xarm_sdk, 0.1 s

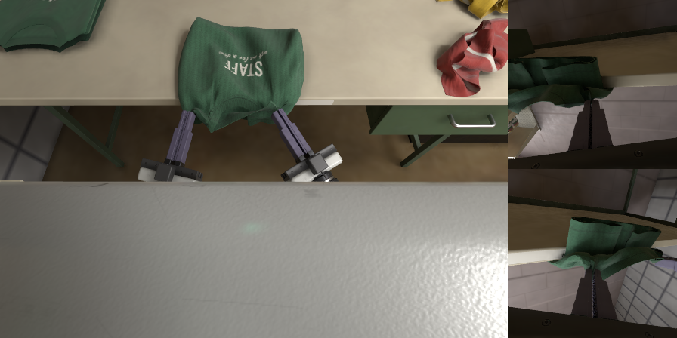R 476 -58 828, 82 51 25, -53 85 0, 3. L 474 154 826, 94 -23 26, 24 97 0, 2. Base. Head 0 66. Camera 130 0 1302, 41 0 -91, 0 -100 0
right.set_servo_cartesian([475.7, -57.9, 827.6, -0.6, 75.8, 31.4])
right.set_gripper_position(22)
left.set_servo_cartesian([473.6, 153.5, 826.3, -0.5, 74.8, -14.2])
left.set_gripper_position(13)
base.move(0.0, 0.0, 0.0)
head.move(0.0, 65.9)

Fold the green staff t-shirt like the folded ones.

right.set_servo_cartesian([475.7, -58.0, 827.4, -0.4, 75.8, 31.5])
right.set_gripper_position(188)
left.set_servo_cartesian([473.5, 153.3, 826.1, -0.6, 74.9, -14.3])
left.set_gripper_position(186)
